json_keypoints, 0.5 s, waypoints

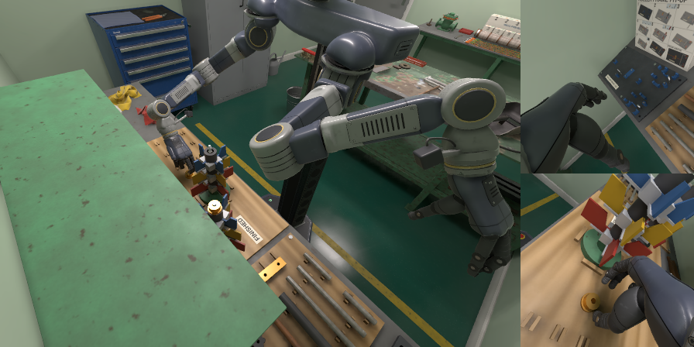R 459 -98 72, 0 0 -100, -20 98 0, 46, tips 15 16 124, 24 78 126, 6 77 125, -10 41 66, -22 39 60. L 179 620 423, 0 0 -100, 2 -100 0, 96, tips 15 12 123, 21 -106 124, 4 -106 125, -13 -107 122, -28 -104 102. Base. Camera 584 617 791, -38 -56 -74, -86 50 7
{"right": {"points": [459.0, -98.6, 192.3, 465.2, -130.6, 72.2, 452.1, -65.7, 72.5], "thumb": [14.7, 16.2, 124.3], "index": [23.8, 77.7, 125.7], "middle": [6.5, 77.0, 125.0], "ring": [-9.7, 40.5, 65.8], "little": [-21.5, 38.7, 59.8]}, "left": {"points": [179.4, 619.9, 543.2, 180.2, 561.7, 423.3, 177.8, 677.6, 423.1], "thumb": [15.1, 12.0, 123.1], "index": [21.1, -105.7, 124.2], "middle": [4.0, -106.2, 125.3], "ring": [-12.5, -106.9, 121.5], "little": [-28.1, -104.4, 102.2]}, "base": [0.0, 0.0, 0.000]}

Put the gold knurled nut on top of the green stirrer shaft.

{"right": {"points": [458.4, -97.9, 178.6, 464.3, -125.4, 58.5, 452.2, -70.1, 58.7], "thumb": [14.8, 21.2, 124.3], "index": [23.8, 71.7, 125.7], "middle": [6.5, 72.0, 125.0], "little": [-21.3, 38.7, 59.8]}, "left": {"points": [179.5, 620.1, 542.9, 180.3, 562.0, 423.0, 177.9, 678.0, 422.9]}, "base": [0.1, 0.0, 0.000]}
